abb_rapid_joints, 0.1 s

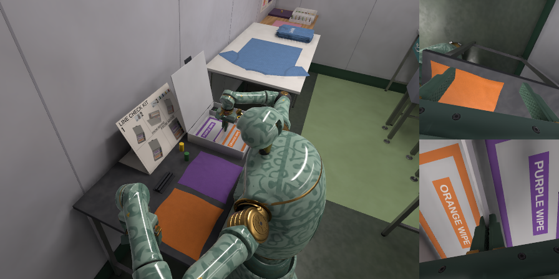R joints 134 94 -118 123 -127 110 -93, 395 -440 850, 0 0 -100, 100 -6 0, 3. L joints 143 72 -112 120 147 -119 -3, 437 342 957, -2 1 -100, 100 0 -2, 110. Torso joints 188. Base. Camera 124 668 1765, 23 -71 -66, -93 -36 6
T_ROB_R: MoveAbsJ [134.1,93.7,-118.4,122.5,-127.4,110.4,-92.9], vmax, fine, tool0;
T_ROB_R: g_MoveTo 3.3;
T_ROB_L: MoveAbsJ [142.5,71.5,-112.5,119.6,146.7,-118.9,-2.9], vmax, fine, tool0;
T_ROB_L: g_MoveTo 110.0;
Set_torso [187.7];
Set_base [0.0,0.0,0.0];

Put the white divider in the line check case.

T_ROB_R: MoveAbsJ [132.2,93.6,-119.7,122.4,-127.1,106.4,-91.0], vmax, fine, tool0;
T_ROB_R: g_MoveTo 0.0;
Set_base [0.0,-0.1,0.0];
